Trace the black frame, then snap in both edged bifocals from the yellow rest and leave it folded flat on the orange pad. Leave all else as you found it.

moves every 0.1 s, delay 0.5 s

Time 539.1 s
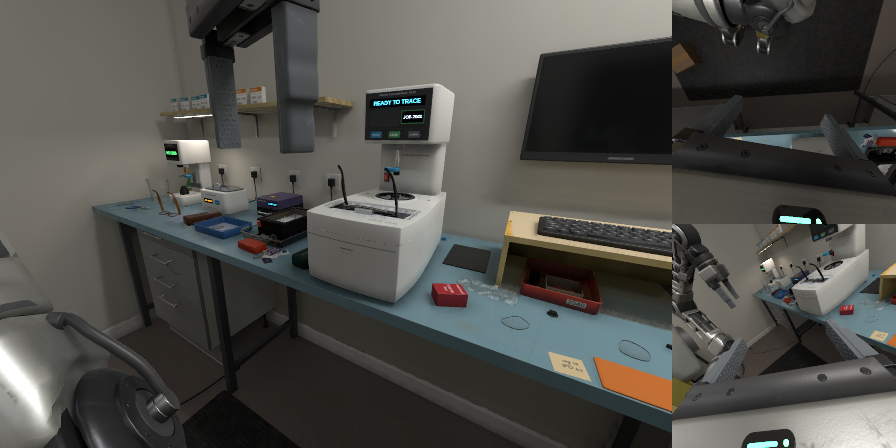C518 R566503256451517586587521545110e609556176 L484502304500600500436500577110e423482286 E550517

hold
E492500
E470500
E439500
E406499
E379499
E360499
E351499
E354499
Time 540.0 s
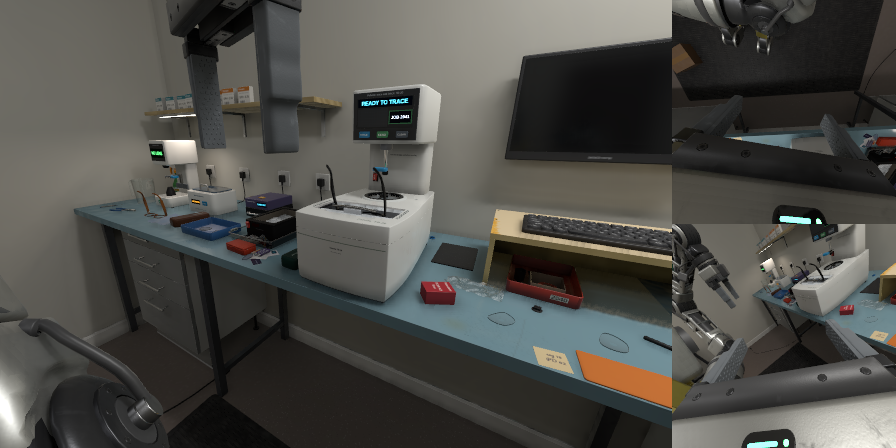C518 R563503260446517582583521551110e612556183 L479502303500600500431500573110e419482281 E547517

E368499
E393499
E427500
hold
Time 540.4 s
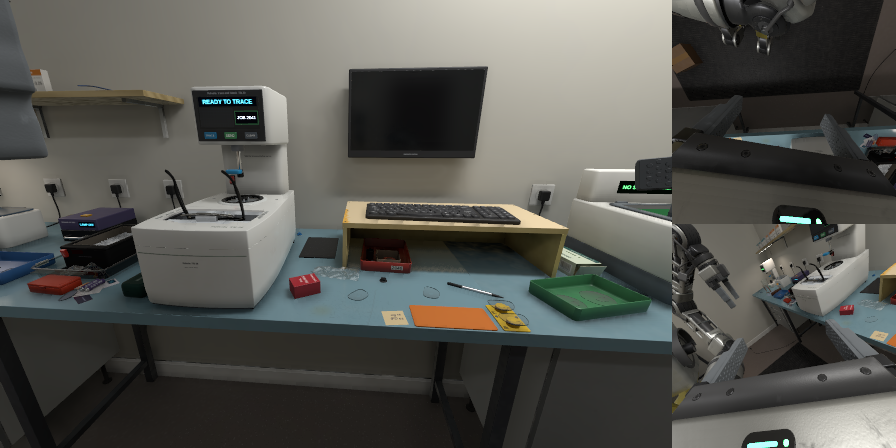C518 R538503287412517545547521585110e618556244 L443502283500600500404500529110e402482234 E517517

hold
hold
hold
hold
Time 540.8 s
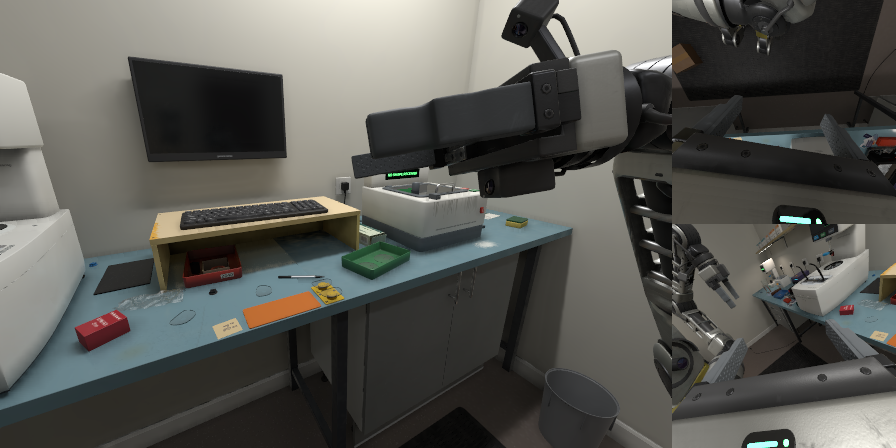C518 R500503299402517492496521598110e591556304 L421502245500600500403500475110e412482182 E485517

hold
hold
B500500502
B500500508
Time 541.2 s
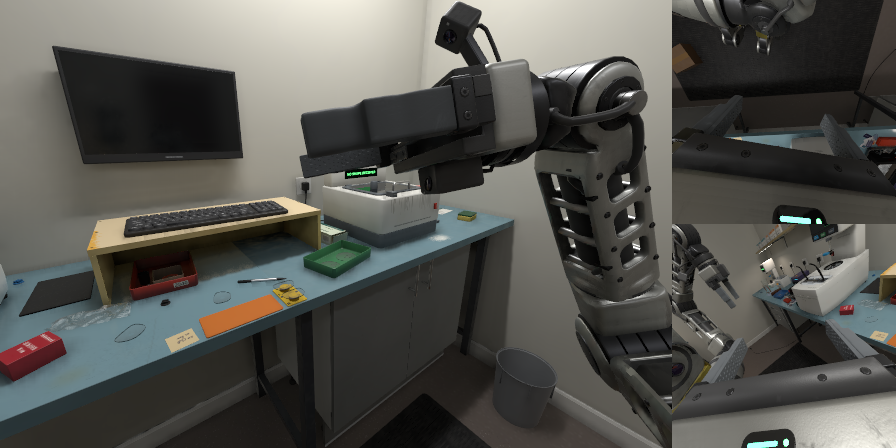C518 R493503298403517483487521597110e583556312 L420502238500600500406500466110e416482175 E480517

B501500516
B501500526
B501500536
R499500500 B501500544
L500500499 B501500552
B502500559
B502500565
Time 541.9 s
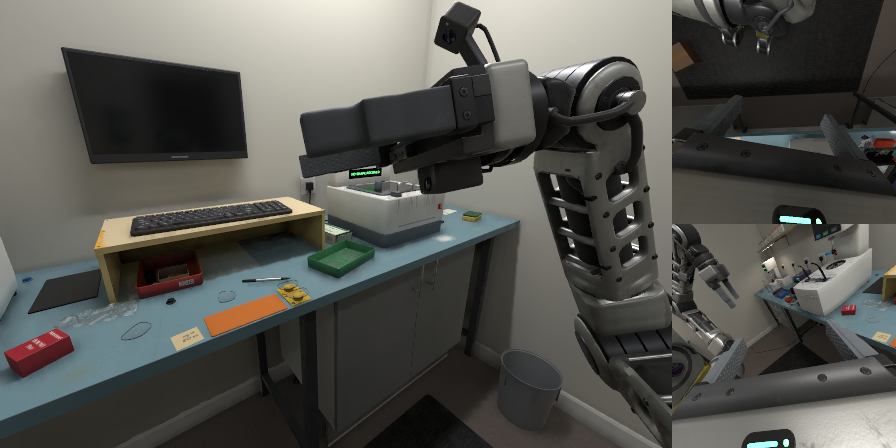C518 R493503298403517483487521597110e583556312 L420502238500600500406500466110e416482175 E480517

B502500570
B502500575
L500500499 B503500578
B503500580
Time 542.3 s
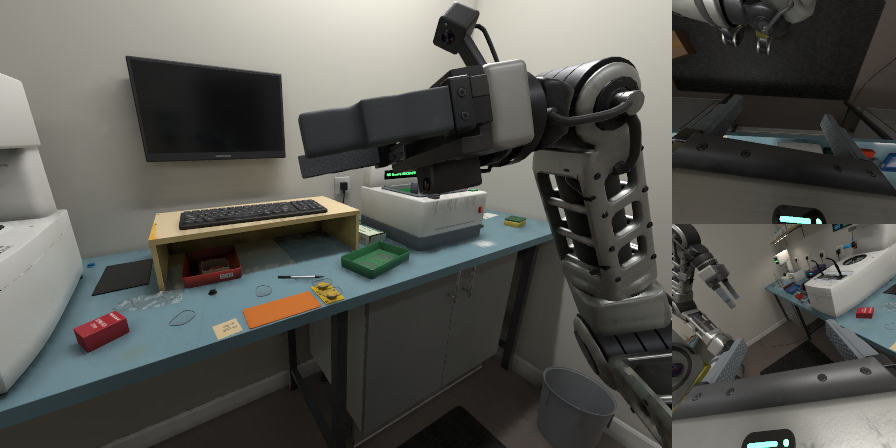C518 R493503298403517483487521597110e583556312 L420502238500600500406500466110e416482174 E480517

B502501581
B502501582
R499500499 B502500581
B502500578
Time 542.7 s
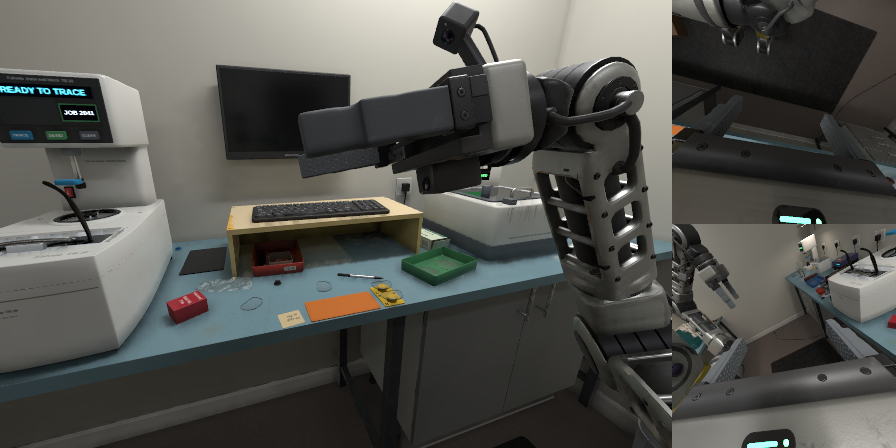C518 R493503298403517483487521597110e583556312 L420502238500600500406500466110e416483174 E480517

B502500574
B503500570
B502500565
R501500500 L500500501 B502500559
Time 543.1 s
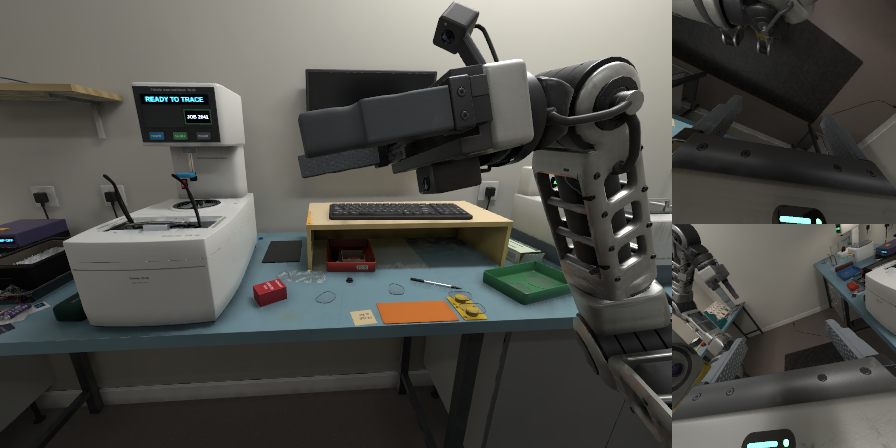C518 R493503298403517483486521597110e583556312 L420502237500600500406500466110e416483174 E480517

B501500552
B501500544
B501500535
B501500526
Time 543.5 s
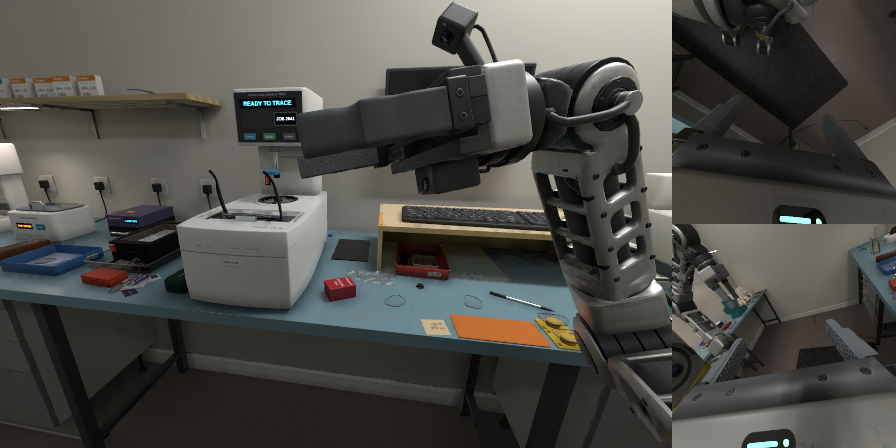C518 R493503298403517483487521597110e583556312 L420502237500600501406500466110e416483174 E480517

R501500501 B501500517
L500500501 B501500508
B505500502
B515500500
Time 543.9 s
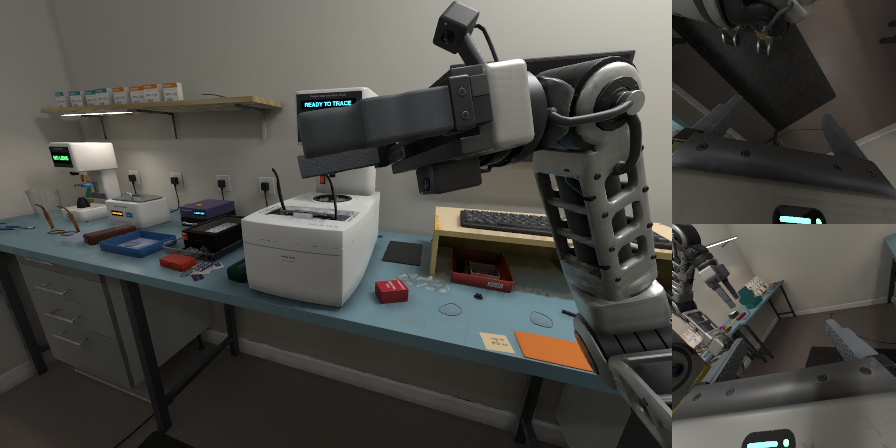C518 R493503298403517483487521597110e583556312 L420502238500600500406500466110e416483174 E480517

L500500501 B528500500
B540500500
B550500499
B558500499
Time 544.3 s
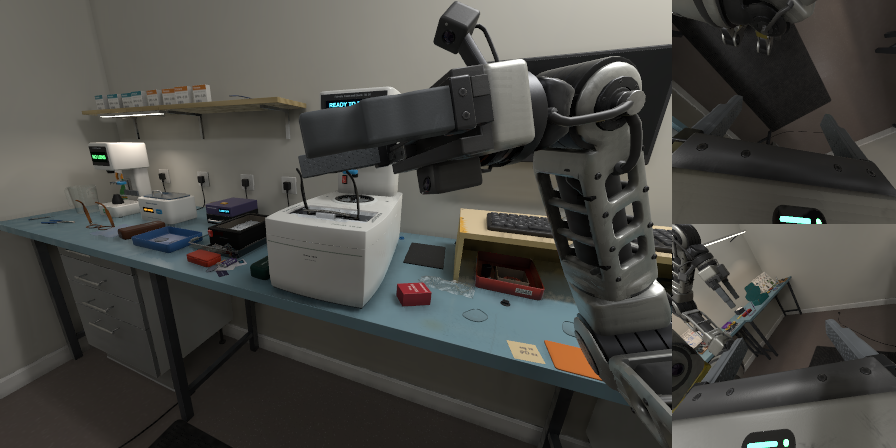C518 R493503298403517483487521597110e583556312 L420502238500600500406500466110e416483175 E480517

B562500500
B564500500
B563500500
B560500500
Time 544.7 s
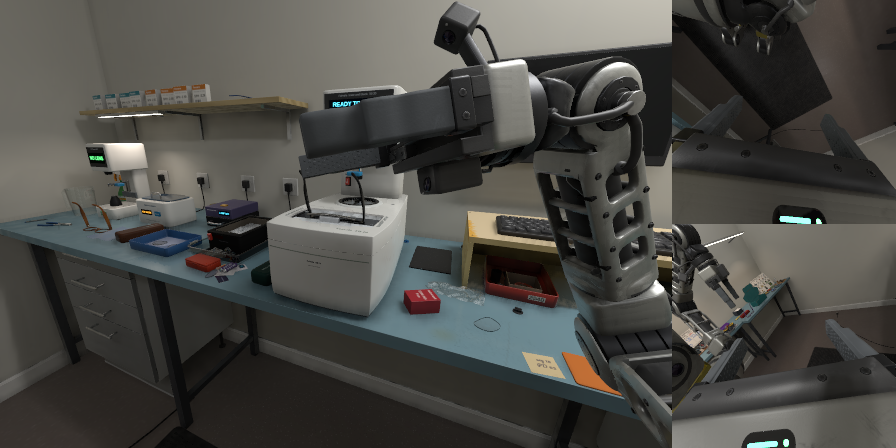C518 R493503298403517483487521597110e583556312 L420502238500600501406500466110e416483175 E480517

B554500500
B545500500
B535500500
B523500500
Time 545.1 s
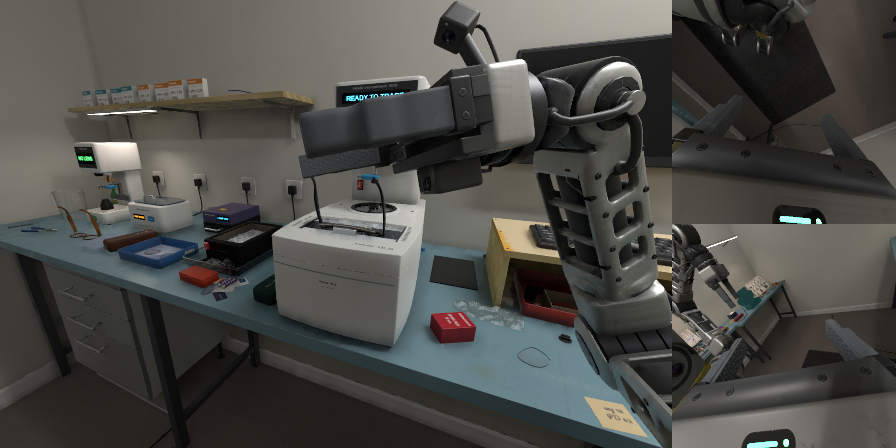C518 R493503298403517483487521597110e583556312 L420502238500600500406500466110e416482175 E480517

B510500499
B502500495
B500500486
B503500473
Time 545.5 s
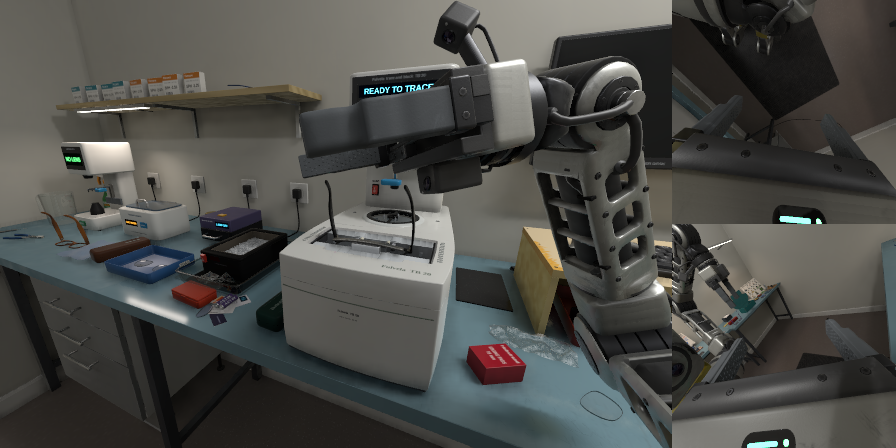C518 R493503298403517483487521597110e583556312 L420502238500600500406500466110e416482174 E480517

R501500501 B505500461
R501500501 B507500451
R501500500 B508500442
L500500501 B508499434
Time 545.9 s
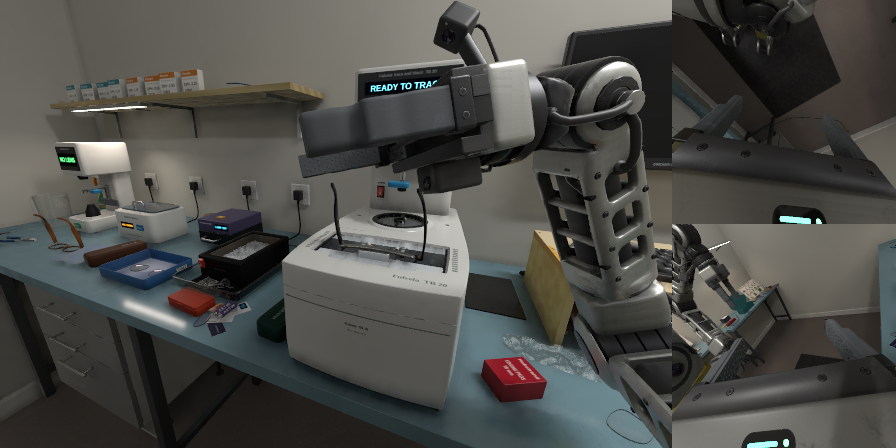C518 R493503298403517483487521597110e583556312 L420502238500600500406500466110e416482175 E480517

B509499428
R501500500 B509499424
B510500423
B509500423
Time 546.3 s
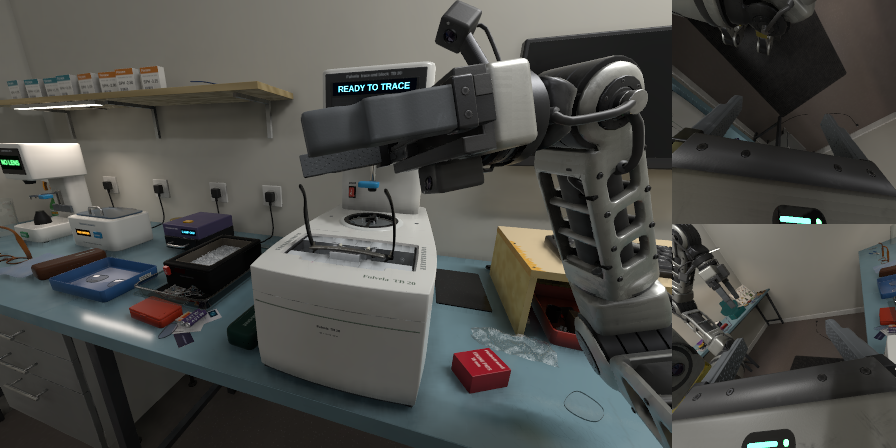C518 R493503298403517483487521597110e583556312 L420502238500600500406500466110e416482175 E480517

B509499425
B508499429
B508499436
B507500444
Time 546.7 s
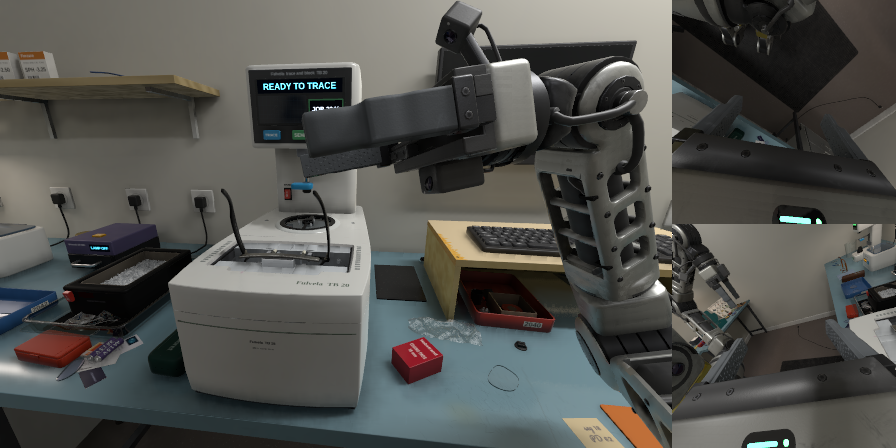C518 R493503298403517483487521597110e583556312 L420502238500600500406500466110e416482175 E480517

B506500453
B504500463
B503500475
R499500499 L500500499 B501500488
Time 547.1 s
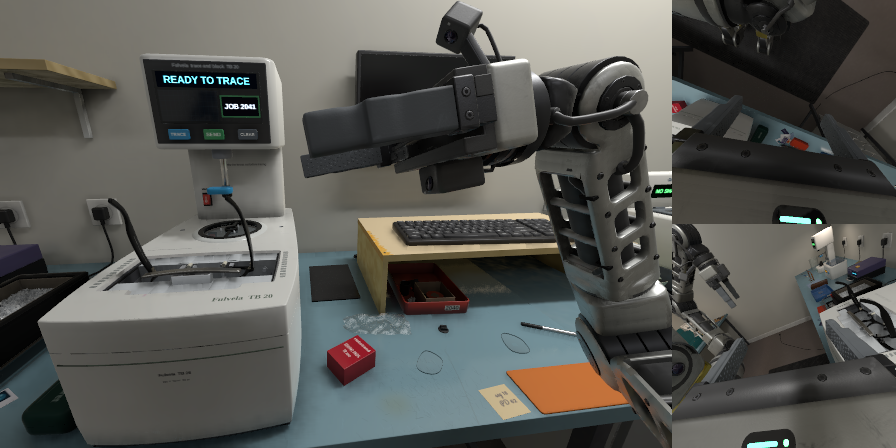C518 R494503298403517483487521597110e583556312 L420502238500600500406500466110e416482175 E480517

hold
hold
R500500500 L500500499
L500500500
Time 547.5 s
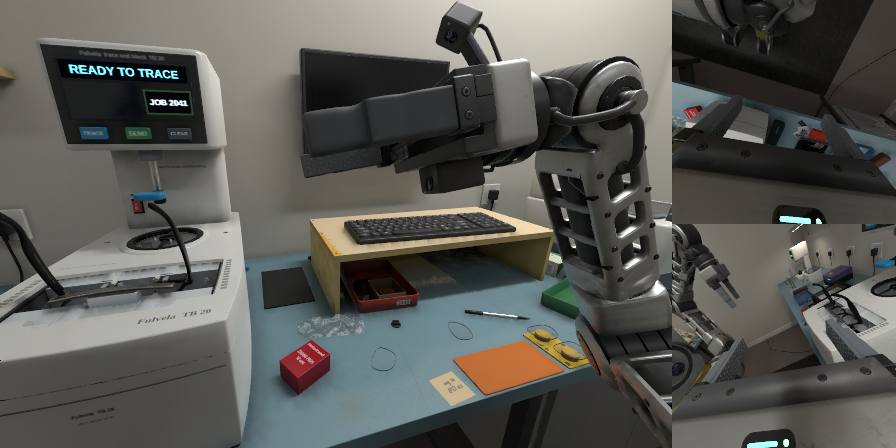C518 R494503298403517483487521597110e583556312 L420502238500600500406500466110e416482175 E480517

hold
hold
L485510480503498510493
L470521460506496519486e500533456
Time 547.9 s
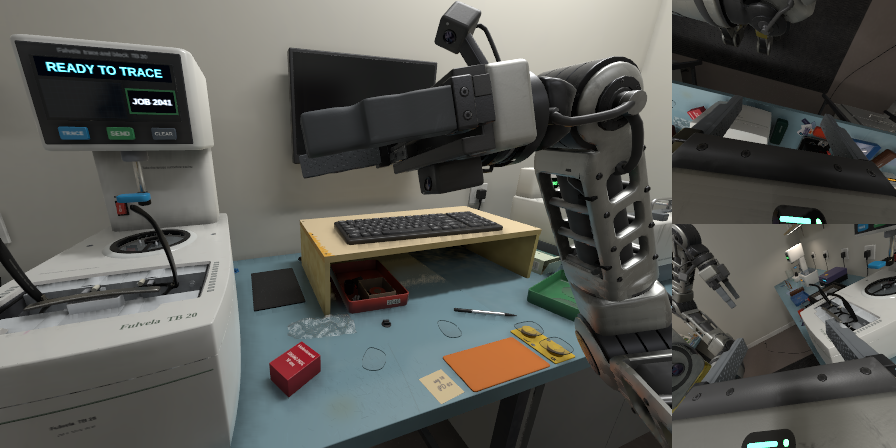C518 R493503298403517483487521597110e583556312 L420502238500600500406500466110e416482175 E480517

L463527451508494521500e501545448
L461529456508491520493e499552453
L457533467511489517500e492560461
L454537478516487514493e487567470
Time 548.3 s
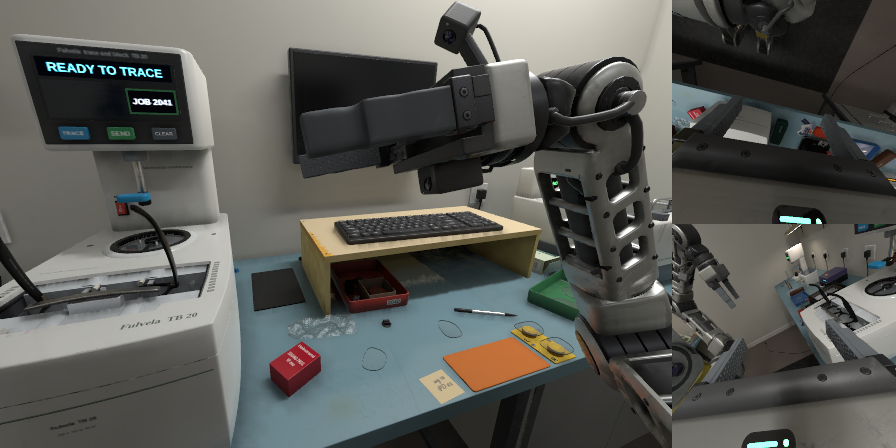C518 R493503298403517483487521597110e583556312 L419503237498600501406499466110e416483174 E480517

L454538496522486510500e485568479
L456536514528486506494e490563488
L463527532531488501500e493550494
L470517543533489497493
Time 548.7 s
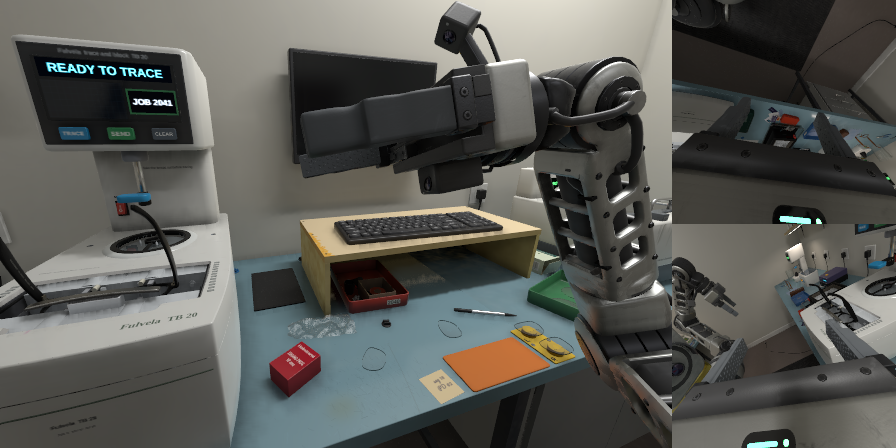C518 R493503298403517483487521597110e583556312 L403515218468594511414476454089e415501155 E480517

L477508551533490493500
L483500556533490489493
L488493558532491486500
L491488559530492483493
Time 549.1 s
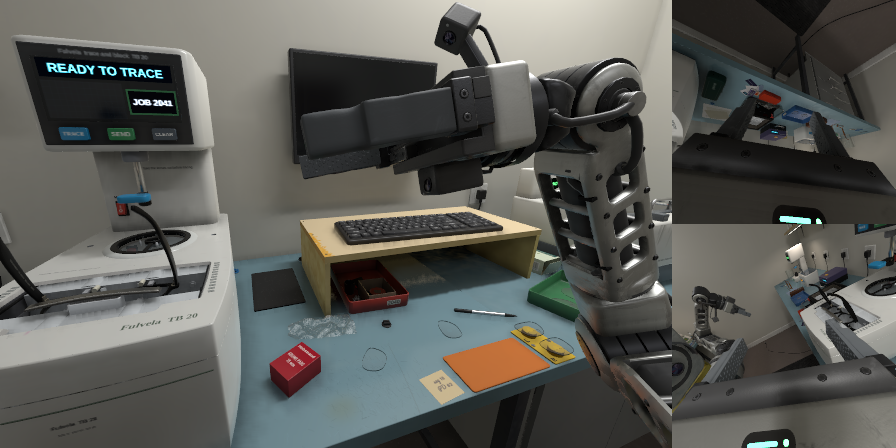C518 R493503298403517483487521597110e583556312 L384531219453581535428488431076e410529145 E480517

L494483560528491480500
L497480560527491477493
L499478559525491475500e461496546
L500476558522490473493
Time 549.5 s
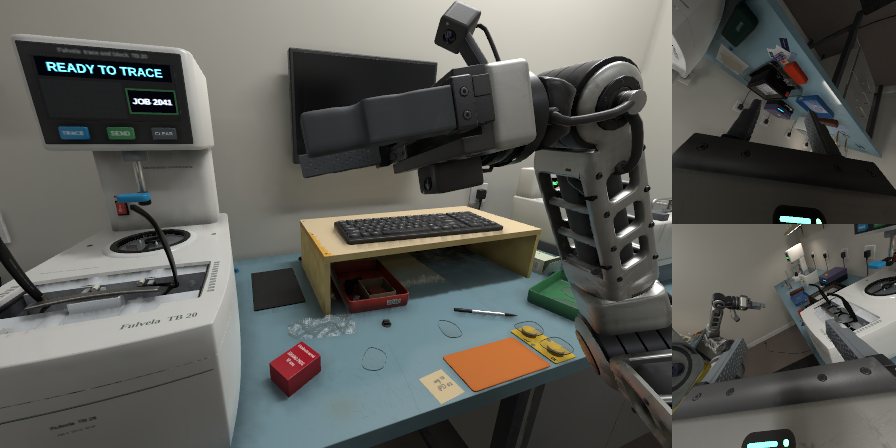C518 R493503298403517483487521597110e583556312 L375533241455563563441531426062e405539147 E480517

L502475557520489472500
L505474555519488471493
L508473553517488471500
L510473552516488470493
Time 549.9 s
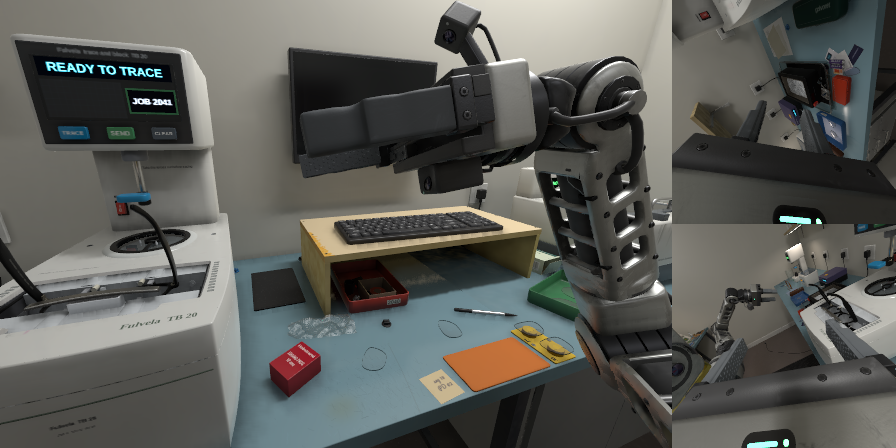C518 R493503298403517483487521597110e583556312 L373526267462547580466573441048e391537158 E480517

L514474551515487470500
L518475548514487470494e503491569
L523477545513488470500e510487563
L526479542512488469493
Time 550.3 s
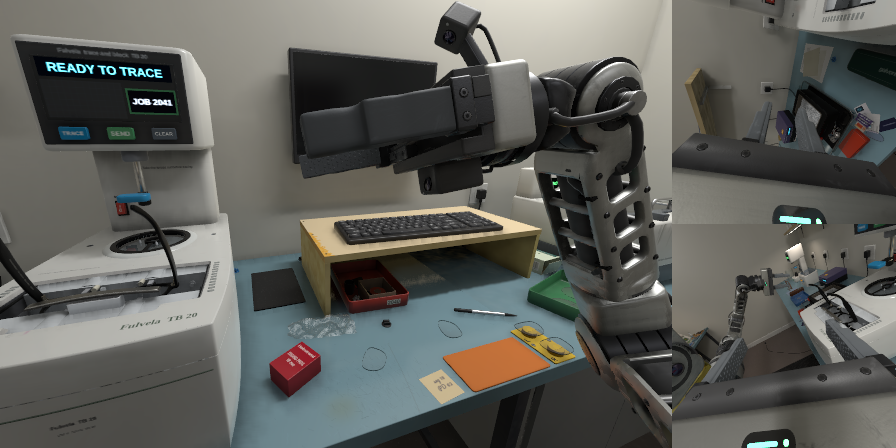C518 R493503298403517483487521597110e583556312 L374515291466538586510592463034e375538186 E480517

L528483539511488468500
L530486536510488468494
L532491531507489468500
L533496528505489467494
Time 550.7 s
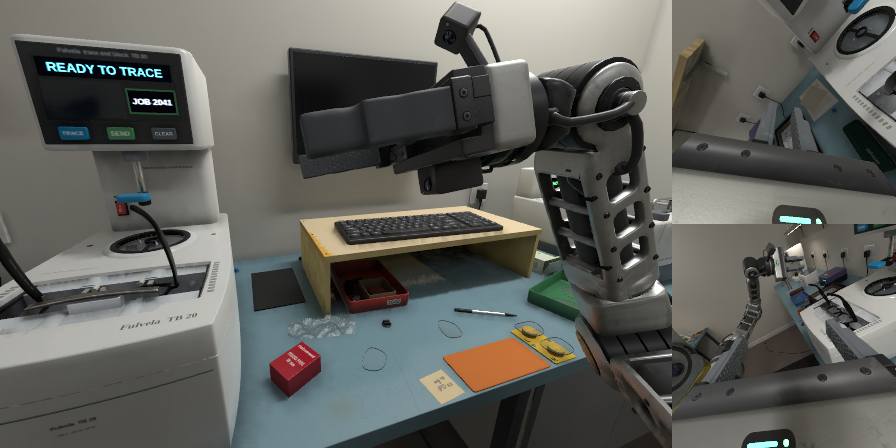C518 R493503298403517483487521597110e583556312 L381503312466535587556582488021e372538219 E480517

L532500524504489466500
L529504520504490468500
L517504511503494480500
L505502503
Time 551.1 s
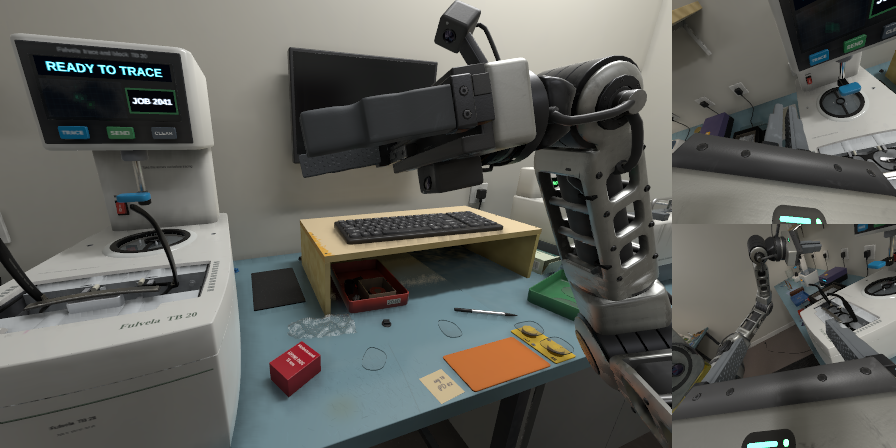C518 R493503298403517483487521597110e583556312 L393496329468538587587547511006e380532243 E480517

hold
hold
L497503517
L493507533
